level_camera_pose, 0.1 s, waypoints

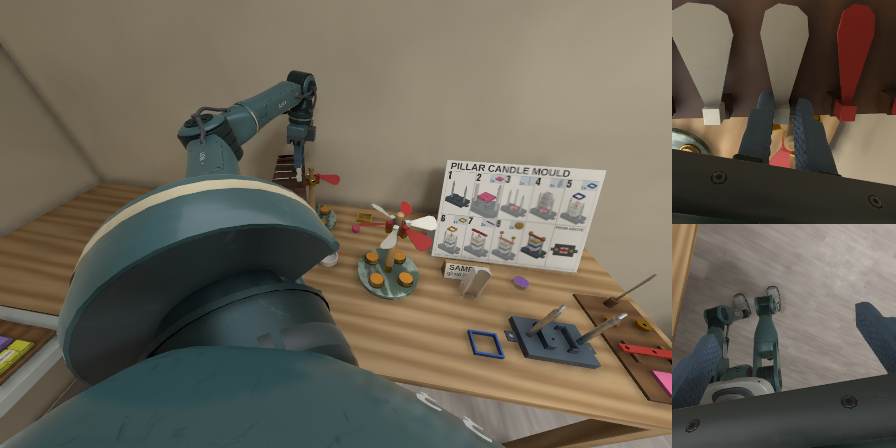R 480 62 -161, 0 100 1, 49 1 -87, 110. L -116 312 659, -13 99 -6, 9 8 99, 17. Base. Head 61 41. Camera 1357, 0 65 76, 100 0 0
R620516210500600501549501413110 L471578415487599494509508599017 B500500500 E500500

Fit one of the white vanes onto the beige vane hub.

R620516210500600500549500413110 L471581419488599498510503599007 B500501500
